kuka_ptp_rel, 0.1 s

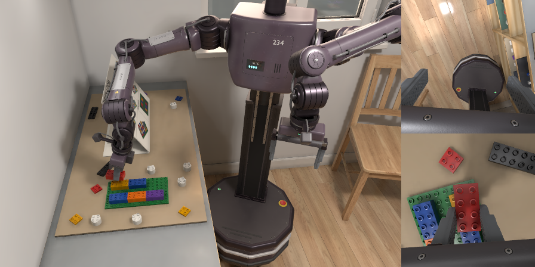R joints 70 62 -83 82 -79 -22 6, 500 -443 876, 6 -24 -97, -98 -22 0, 31. L joints 131 26 -125 95 -72 35 154, 509 142 1114, 0 0 -100, 0 -100 0, 110. Torso joints 770. Base. Camera 1220 86 1730, -75 -23 -62, -29 96 0

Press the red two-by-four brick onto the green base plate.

R: PTP_REL {A1 3.01, A2 -0.75, A3 -4.61, A4 4.24, A5 0.23, A6 0.30, A7 3.44}
R: GRIP(0.0)
